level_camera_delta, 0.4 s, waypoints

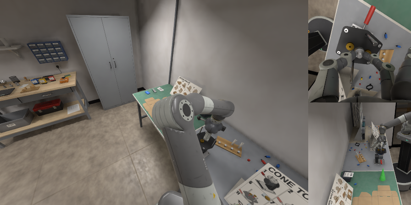R 379 643 430, 4 100 4, 62 -6 78, 16, tips 0 -22 176, 30 125 157, 0 18 177, -30 125 156. Base. Camera 903, 0 62 79, 100 0 0

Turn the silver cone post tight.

R501504499500607500485t500503499i500488509m500496499r500491508 B500500500
